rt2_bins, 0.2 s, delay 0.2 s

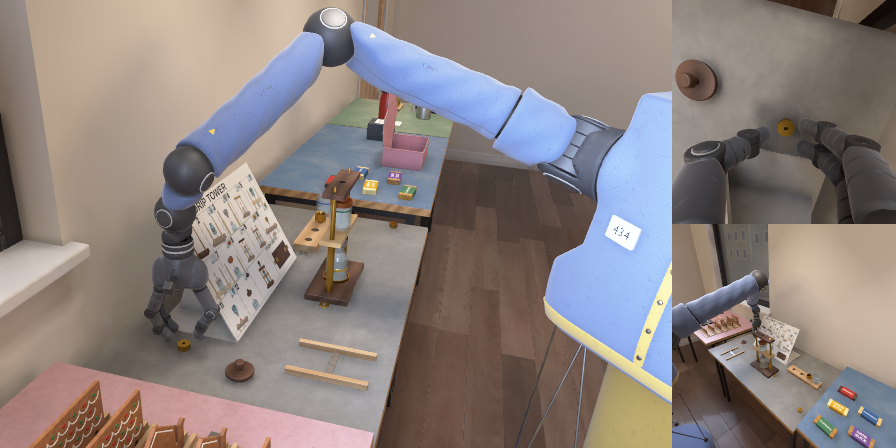R 817 -507 52, -1 0 -100, 84 -54 -1, 34, tips 0 -29 177, 15 28 178, -15 28 178. Base. Camera 1035 493 744, -45 -80 -40, -88 47 6

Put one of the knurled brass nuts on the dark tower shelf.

0 128 128 121 128 128 128 234 128 134 128 128 123 128 128 122 128 128 128 128
